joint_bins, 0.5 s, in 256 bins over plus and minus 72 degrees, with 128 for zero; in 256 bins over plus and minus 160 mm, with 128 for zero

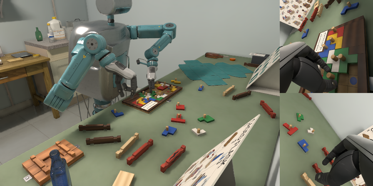R joints 7 58 49 133 73 -106 17, 380 -441 975, 0 0 -100, 100 0 0, 12, tips 15 28 125, 15 65 126, 7 43 74. L joints 107 19 -112 126 49 -46 55, 364 -46 817, 0 0 -100, -35 94 0, 12, tips 15 -28 125, 15 -66 126, 7 -44 73. Torso joints 201. Base. Camera 657 -1071 1310, -30 85 -43, 95 32 -3

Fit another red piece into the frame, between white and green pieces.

128 144 95 136 108 144 173 32 128 128 128 128 128 128 128 128 128 137 135 131 132 139 128 125 34 128 128 128 128 128 128 129 127 128 128 128 128 128
